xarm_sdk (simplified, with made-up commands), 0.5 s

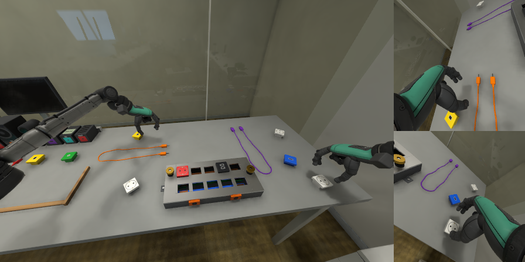R 475 -407 893, -1 1 -100, 96 29 -1, 55, tips 15 12 125, 24 82 125, 7 82 126, -10 40 66, -21 39 59. L 632 287 910, -1 0 -100, -71 71 1, 55, tips 15 -12 124, 24 -82 126, 6 -82 125, -10 -40 66, -22 -39 60. Base. Head 5 29. Camera 159 9 1281, 79 8 -61, 9 -100 -1
right.set_servo_cartesian([474.8, -406.8, 892.8, -179.5, -0.5, 106.7])
right.set_gripper_position(489)
right.move_thumb(14.9, 11.9, 124.7)
right.move_index(24.2, 82.0, 125.4)
right.move_middle(6.5, 82.3, 125.8)
right.move_ring(-10.0, 40.2, 65.9)
right.move_little(-21.4, 39.4, 59.3)
left.set_servo_cartesian([632.4, 286.9, 909.9, 179.5, -0.3, -135.0])
left.set_gripper_position(488)
left.move_thumb(14.5, -12.1, 124.3)
left.move_index(23.6, -82.4, 125.6)
left.move_middle(6.3, -82.1, 125.0)
left.move_ring(-10.1, -39.9, 65.9)
left.move_little(-21.7, -38.8, 59.6)
base.move(0.0, 0.0, 0.0)
head.move(5.5, 28.6)

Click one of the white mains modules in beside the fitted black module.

right.set_servo_cartesian([476.0, -428.9, 869.1, -179.4, -0.2, 106.8])
right.set_gripper_position(490)
right.move_thumb(15.0, 11.3, 124.7)
right.move_middle(6.5, 82.3, 125.7)
right.move_ring(-10.1, 39.8, 65.2)
right.move_little(-21.0, 39.4, 59.1)
left.set_servo_cartesian([632.6, 287.0, 909.5, 179.5, -0.3, -135.0])
left.set_gripper_position(493)
left.move_thumb(14.6, -11.9, 124.3)
left.move_index(23.5, -82.9, 125.5)
left.move_middle(6.4, -82.5, 125.6)
left.move_ring(-10.1, -39.8, 65.7)
left.move_little(-21.4, -38.7, 59.7)
